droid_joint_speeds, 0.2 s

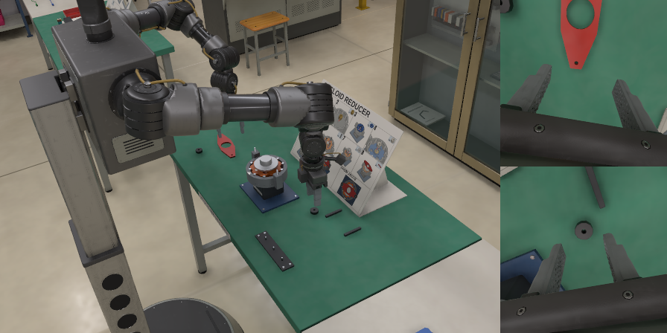R joints 80 14 -125 78 -52 -2 -14, 530 -169 69, 0 0 -100, -17 -98 0, 47. L joints 83 36 -123 101 -54 -12 49, 458 283 98, 0 0 -100, 97 -25 0, 74. Torso joints 894. Base. Camera -126 -1241 1116, 31 75 -59, 89 -45 -9

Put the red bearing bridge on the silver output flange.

[0.01, 0.00, 0.00, 0.01, -0.01, 0.00, 0.00, 0.58, -0.08, 0.36, -0.10, -0.19, 0.23, 0.03, -0.16, 0.33, -0.006, 0.000, 0.000, 0.00]
